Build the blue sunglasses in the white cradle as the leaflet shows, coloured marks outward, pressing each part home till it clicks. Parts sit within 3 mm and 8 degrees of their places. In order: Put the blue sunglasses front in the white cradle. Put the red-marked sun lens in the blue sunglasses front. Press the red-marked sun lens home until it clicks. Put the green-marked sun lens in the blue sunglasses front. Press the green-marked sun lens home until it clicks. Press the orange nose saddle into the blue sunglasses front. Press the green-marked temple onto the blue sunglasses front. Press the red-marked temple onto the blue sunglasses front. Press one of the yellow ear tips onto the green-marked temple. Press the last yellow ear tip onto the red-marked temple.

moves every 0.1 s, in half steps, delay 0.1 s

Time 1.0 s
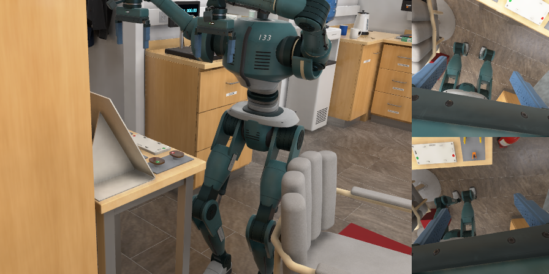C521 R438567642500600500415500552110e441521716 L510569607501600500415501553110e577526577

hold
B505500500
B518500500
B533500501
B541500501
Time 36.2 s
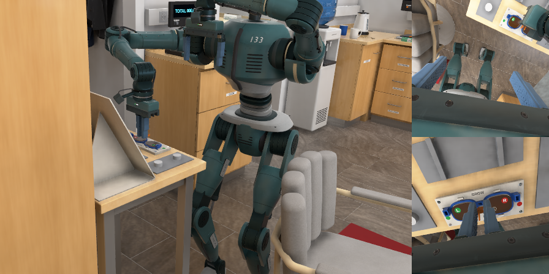C521 R454633592501600500425500566012e421565658 L501569592501600500415501553110e568526563

R499512498
R500512500
R500514500
R500514500
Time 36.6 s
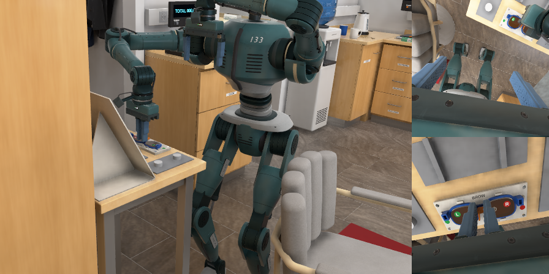C521 R454636592501600500425500566012e421566657 L501569592501600500415501553110e568526563

R500514500
R500518500
R498522501
hold
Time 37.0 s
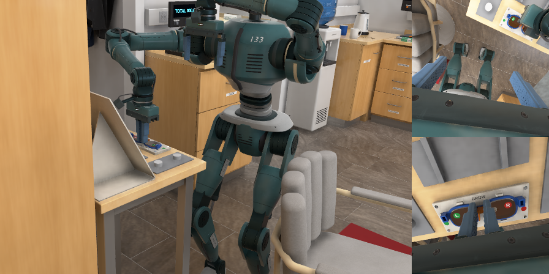C521 R454637592501600500425500566012e421567657 L501569593501600500415501553110e568526563

R498520501
R498512501
R498506501
R498504501
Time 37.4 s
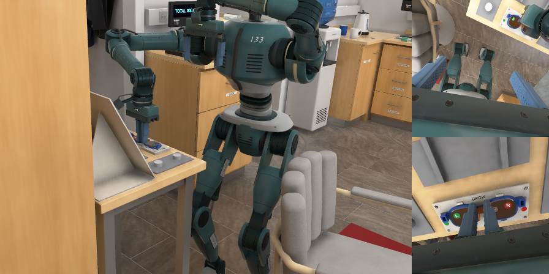C521 R454637592501600500425501566012e421567657 L501569592501600500415501553110e568526563

R500504500500498500500
hold
hold
R500500500500500500500
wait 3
R500500500500500500511 L514500493
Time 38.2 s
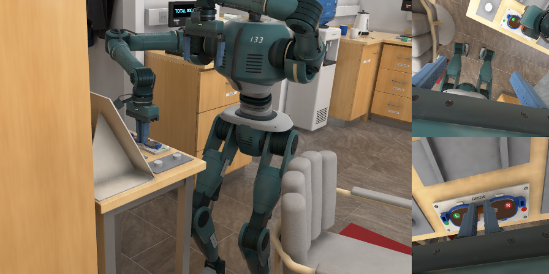C521 R454637592501600500425501566012e421567657 L501569592501600500415501553110e568526563

R500498500500500500514 L529500482
R498482501 L549500469
R490462502 L562500459
R464446511 L570500457
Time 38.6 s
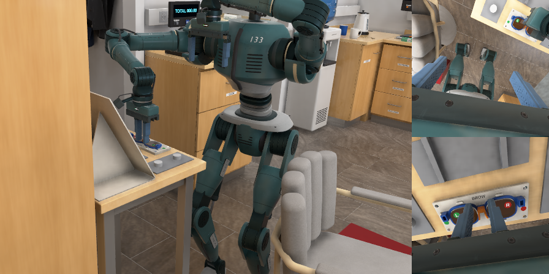C521 R454636592501600500425501566026e421566658 L507569589501600500415501553110e574527560

R437442517 L566500459e573510486
R417446524 L552500466
R408452525 L536500478
R405456527 L518500487
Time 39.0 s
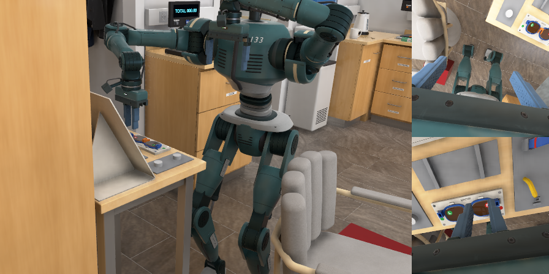C521 R442624595501600499425501566026e418562666 L520569581500600500415500553110e588530557

R406456526
R406454526501500502500
R406456526
R406460526
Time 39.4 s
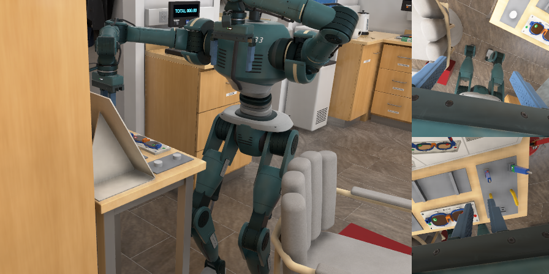C521 R422615600501600500424501566026e417559675 L522569579501600500415500553110e591531556

R412470524e500486517
R438496516
R465518510
R486522505
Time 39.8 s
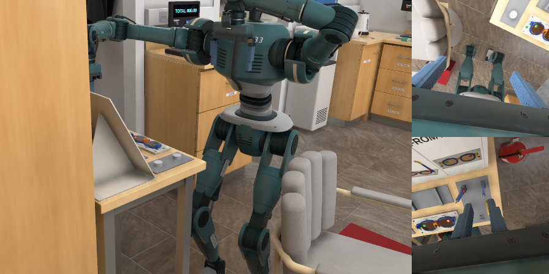C521 R405609605501600500424501565026e416557679 L522569579501600500415501553110e591531556

hold
hold
hold
R502514499
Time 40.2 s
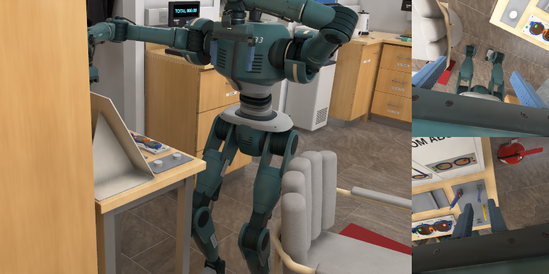C521 R403612606500600500424500566026e416558679 L522569579501600500415501553110e591531556

R504532499500502500500
R503550501
R503558501
R500550500
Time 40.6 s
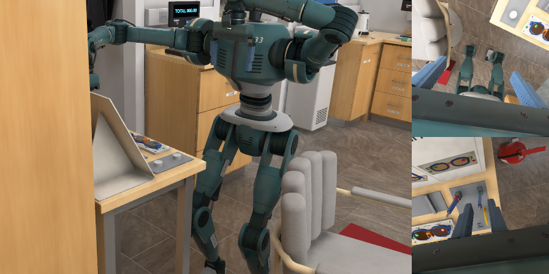C521 R403619606500600500425500566026e416561679 L522569579501600500415501553110e591531556

R500534500
R500518500
hold
hold
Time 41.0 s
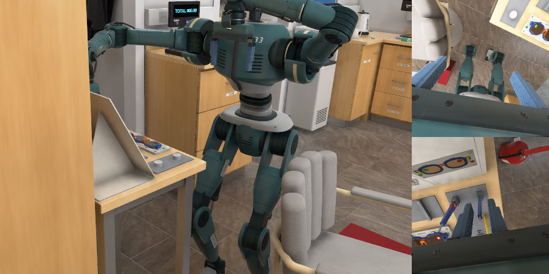C521 R404625606500600500425500566026e416563679 L522569579501600500415501553110e591531556

R500500500500500500474
hold
hold
hold
hold
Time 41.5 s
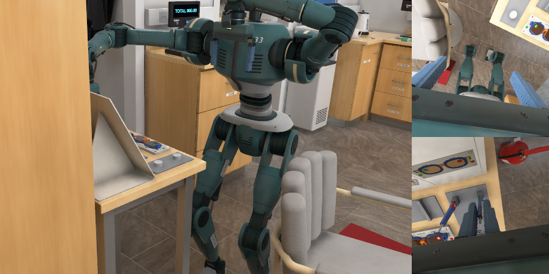C521 R404625606500600500425500566007e416563679 L522569579501600500415501553110e591531556

hold
hold
hold
R500478500
R500454500
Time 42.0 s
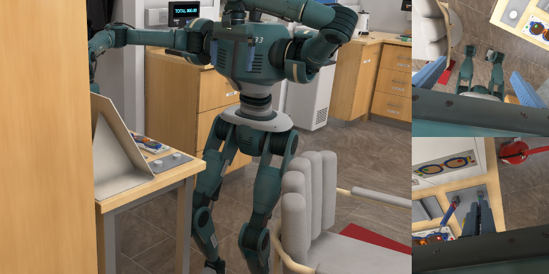C521 R404625606500600500425500566005e416563679 L522569579501600500415501553110e591531556

R500424500
R502408499
R505396497
R514402495e505460487
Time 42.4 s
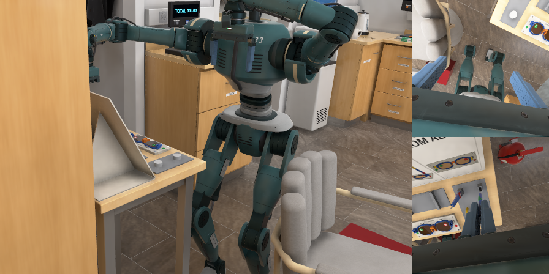C521 R404611606500600500425500566005e416559680 L522569579501600500415501553110e591531556

R543434485e506468484
R573470471e506482477
R591504463e505494472
R596522463
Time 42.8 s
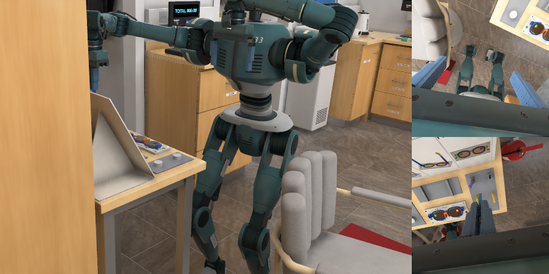C521 R414597601500600500425500566005e417553676 L522569579501600500415501553110e591531556

R597530464
R597530464
R596530463
R596530463
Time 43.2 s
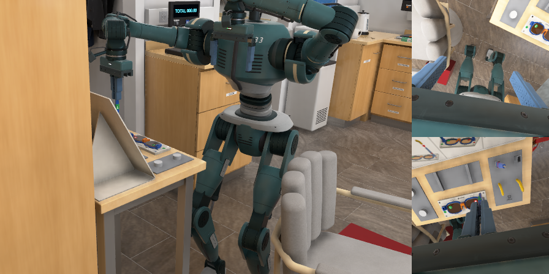C521 R432602595500600500425500566005e419553668 L522569579501600500415501553110e591531556

R596528463499498498500e519500443
R595528465e522498444
R593530465
R586532467
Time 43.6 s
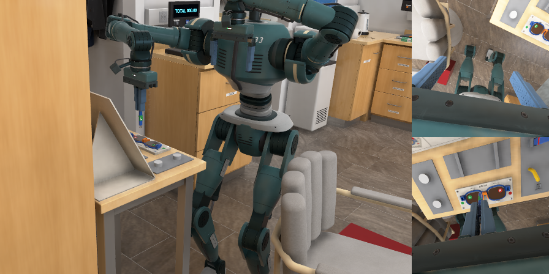C521 R455609586501600500425500566005e423554656 L522569579501600500415501553110e591531556

R563532475
R539530485
R515518494
R504506499
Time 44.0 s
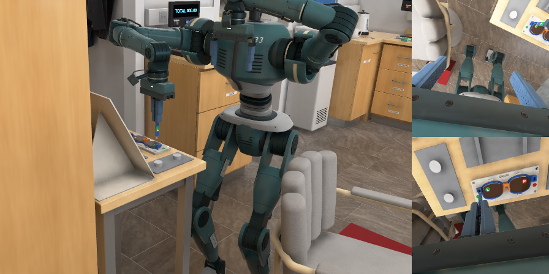C521 R467616582501600500425500566005e427556646 L522569579501600500415501553110e591531556

R500500500
hold
R500502500
R501510502498498501500
R501518502498496501500
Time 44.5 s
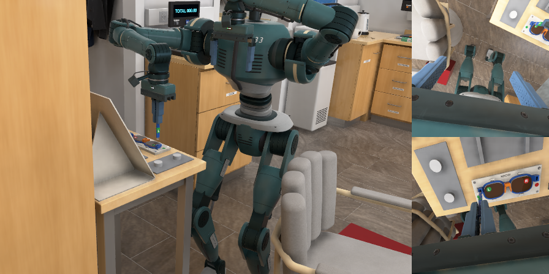C521 R467616582501600500424501566005e427557645 L522569579501600500415501553110e591531556

R501518502
R500516500
R500516500
R500514500
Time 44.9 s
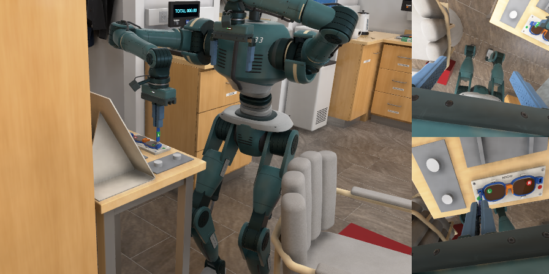C521 R468620582501600499423501564005e427558645 L522569579501600500415501553110e591531556

R500512500
R500512500
R500514500
R500516500
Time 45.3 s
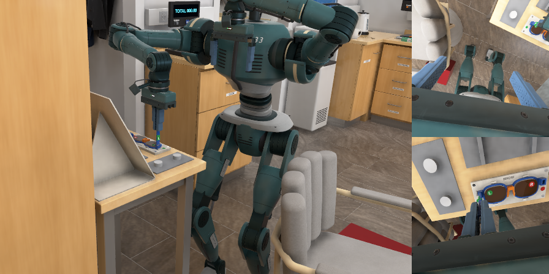C521 R468622582501600499423501564005e427560645 L522569579501600500415501553110e591531556

R500520500
R500522500
R500522500
R500520500
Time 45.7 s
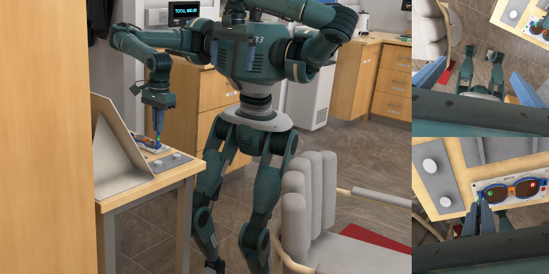C521 R468623582500600499423501564005e427560645 L522569579501600500415501553110e591531556

R500514500
R500506500
L499500498
hold
hold
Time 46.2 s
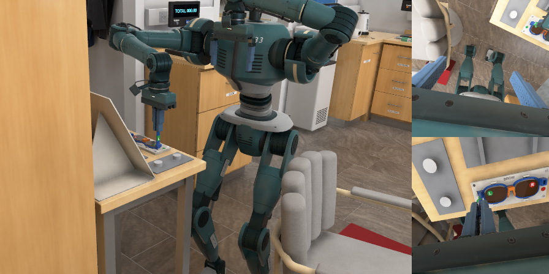C521 R468623582500600500423501564005e427560645 L522569579501600500415501553110e591531556

R500500500500500500500
hold
hold
hold
R500500500500500500511
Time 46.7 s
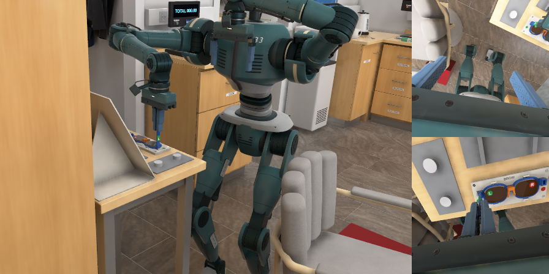C521 R468623582500600499423501564005e427560645 L522569579501600500415501553110e591531556

hold
hold
hold
R500492500
R500474500
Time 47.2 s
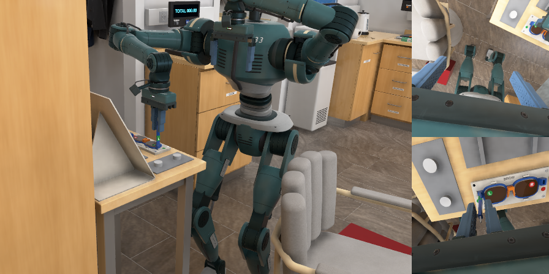C521 R468623582500600500423500564016e427560645 L522569579501600500415501553110e591531556

R496450501500500500510
R486428505
R464428511
R429458517
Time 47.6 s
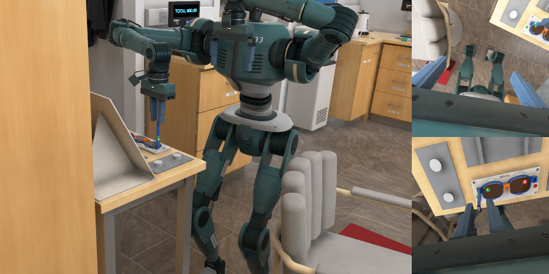C521 R466613582500600500423500564026e427556646 L522569579501600500415501553110e591531556

R402490524
R393506528502502499500
R391510529
R391510529501502502500
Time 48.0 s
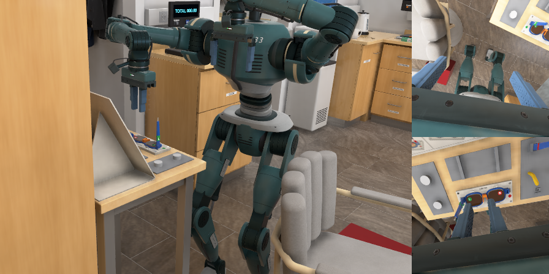C521 R451608586500600499423501564026e422555657 L522569579501600500415501553110e591531556

R394510530e484506547
R396510529e488504542
R405510525e492504530
R426508520500502500500
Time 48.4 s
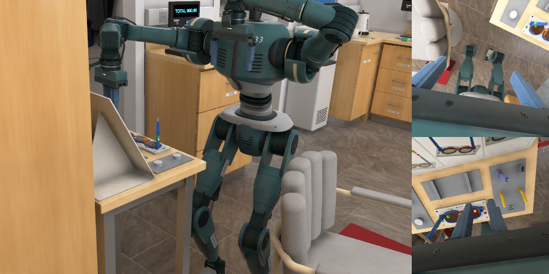C521 R426610593500600500424500565026e418557667 L522569579501600500415501553110e591530556

R453504513
R477502506
hold
hold
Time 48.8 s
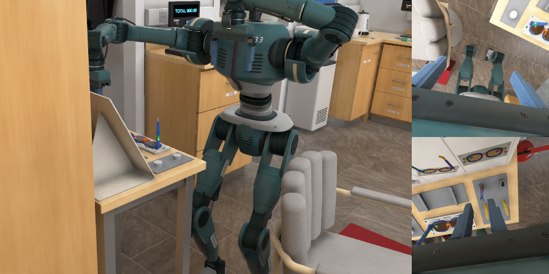C521 R415611596500600500425500566026e417558671 L522569579501600500415501553110e591530556

hold
hold
R498516501
R499532503
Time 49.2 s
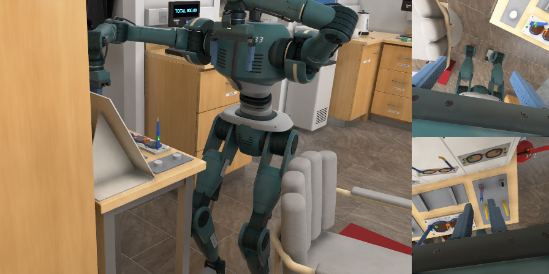C521 R414612596500600500425500566026e417558671 L522569579501600500415501553110e591530556

R498550504
R498556501
R498550501
R500534500
